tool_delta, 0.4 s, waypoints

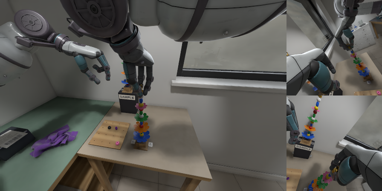R -12 158 307, 1 100 5, 55 -5 83, 1, tips 14 48 151, 34 70 154, 8 71 154. L -185 147 410, 28 96 6, -94 28 -17, 13, tips 21 -34 153, 23 -82 155, 8 -54 93. Base. Head 10 30. Camera 1269, 0 50 87, 100 0 0

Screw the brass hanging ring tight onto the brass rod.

R498499500500500495499t510518494i498492497m500489495 L499502500500500500501t500500500i500500500m500500500 B500500500
